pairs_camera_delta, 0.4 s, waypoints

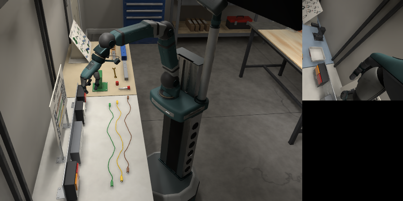R -280 -52 1283, -4 80 59, -76 37 -54, 18, tips 15 23 124, 15 70 125, 6 43 74. Base. Camera 1256, 4 -81 -59

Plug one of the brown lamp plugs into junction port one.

position x=+29 y=+119 z=+87 rotation rx=-10.1 ry=+9.6 rz=+2.8 grip=+1 thumb thumb_x=+0 thumb_y=+0 thumb_z=+0 index index_x=+0 index_y=+0 index_z=+0 middle middle_x=+0 middle_y=+0 middle_z=+0 | base forward=+0 left=+0 turn_left=+0.0
